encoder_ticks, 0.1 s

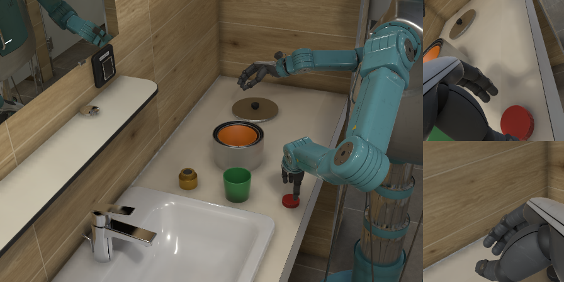R joints 26 18 -47 95 -14 -53 118, 557 -62 1059, 51 62 -59, 77 -64 0, 19, tips 15 30 124, 21 64 125, 4 64 125. L joints -25 67 -22 125 51 -31 -17, 234 260 951, 0 0 -100, -59 81 0, 63, tips 15 -8 124, 21 -86 125, 4 -86 125. Torso joints 502. Base. Camera -221 1474 1960, 43 -72 -55, -87 -50 -3
2344,2257,1514,3129,1890,1445,3391,19,15,30,124,21,64,125,4,64,125,1767,2811,1792,3467,2630,1699,1860,63,15,-8,124,21,-86,125,4,-86,125,502,0,0,2048

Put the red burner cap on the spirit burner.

2344,2256,1514,3129,1891,1445,3391,19,15,30,124,21,64,125,4,64,125,1791,2783,1759,3426,2636,1709,1825,64,15,-8,124,21,-86,125,4,-87,125,502,0,0,2048
